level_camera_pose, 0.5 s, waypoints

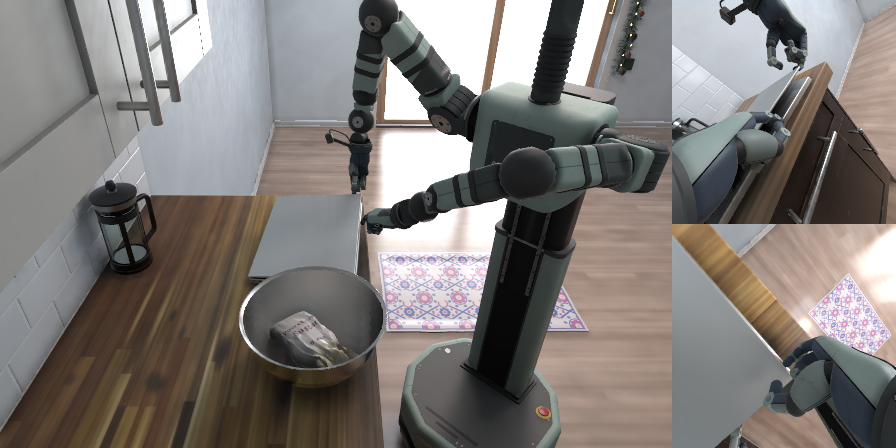R 51 684 1191, -6 65 -75, 6 76 65, 14, tips 14 22 91, 14 60 93, 5 37 62, -8 34 56. L 109 726 1050, -11 97 22, 81 21 -54, 0, tips 28 -66 79, 24 -95 101, 4 -34 54, -8 -31 50. Camera 734, 0 55 84, 100 0 0
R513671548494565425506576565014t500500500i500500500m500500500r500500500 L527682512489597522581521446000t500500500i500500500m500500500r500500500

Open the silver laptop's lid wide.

R511665547494565424506576565000i502486493 L527685511494598517583515446000t500499500i493524505
